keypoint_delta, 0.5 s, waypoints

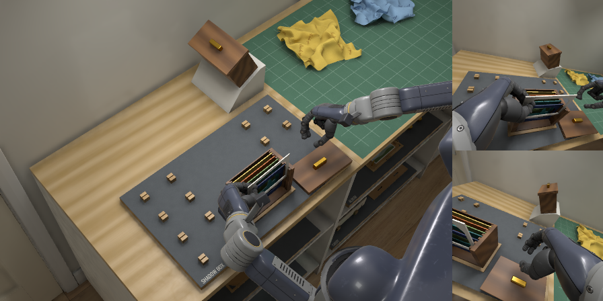R 236 1120 853, -29 94 -19, -65 -4 76, 21, tips 15 30 123, 23 66 125, 6 66 124, -10 40 65, -21 39 59. L 72 1099 677, 54 59 60, 74 2 -67, 0, tips 15 -45 122, 23 -49 125, 6 -49 123, -10 -38 58, -22 -41 51. Base. Camera 2047, 1 81 59, 100 -1 0

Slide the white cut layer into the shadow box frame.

R481435465459479484479481461t501508499i499496499m500496500r500500499l500501499 L499500500500500499500500499t502485493i497511495m499506496r500500500l500500500 B500500500
